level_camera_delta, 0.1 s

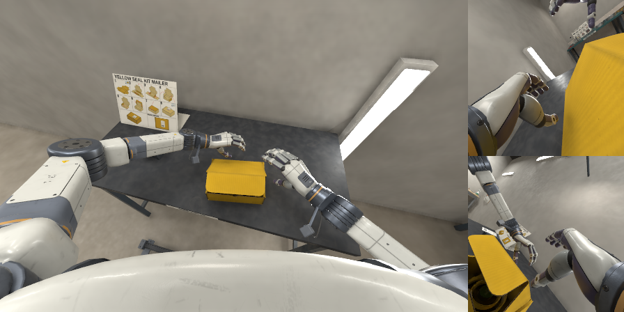R 126 454 276, -49 62 61, -42 -79 45, 94, tips 15 -8 124, 21 101 125, 4 101 125, -12 102 122, -28 101 104. L 9 569 441, 57 81 8, -81 58 -11, 60, tips 16 -10 125, 21 -84 126, 4 -84 126, -13 -85 121, -27 -87 109. Base. Head 0 54. Camera 727, 0 81 59, 100 0 0

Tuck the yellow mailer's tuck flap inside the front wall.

R462485501495501500501t500500500i500501500m500500500r500500500l500500500 L544520502500507504501t500500500i500500500m500500500r500500500l500501500 B500500500 E501500
